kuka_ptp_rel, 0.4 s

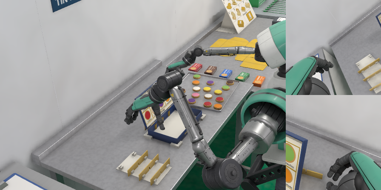R joints 82 50 -76 77 -88 44 -158, 655 -187 108, -1 46 -89, 99 14 7, 8, tips 15 36 123, 23 59 125, 6 59 124, -10 40 65, -22 39 59. L joints 31 75 26 109 81 -107 13, 392 450 335, 0 0 -100, -100 0 0, 96, tips 15 12 123, 21 -106 124, 4 -106 125, -13 -107 122, -28 -104 102. Torso joints 254. Base. Camera -230 1365 1089, 49 -71 -50, -84 -53 -7

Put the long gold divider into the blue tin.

R: PTP_REL {A1 -7.07, A2 -9.99, A3 8.80, A4 -15.82, A5 2.25, A6 0.40, A7 -12.90}
R: GRIP(14.9)
R: SET_thumb({thumb_x 0.4, thumb_y -2.3, thumb_z 0.7})
R: SET_index({index_x 0.1, index_y 1.4, index_z 0.6})
R: SET_middle({middle_x 0.0, middle_y 1.9, middle_z 0.9})
L: PTP_REL {A1 -0.17, A2 -0.30, A3 0.30, A4 0.21, A5 -0.20, A6 -0.22, A7 -0.01}
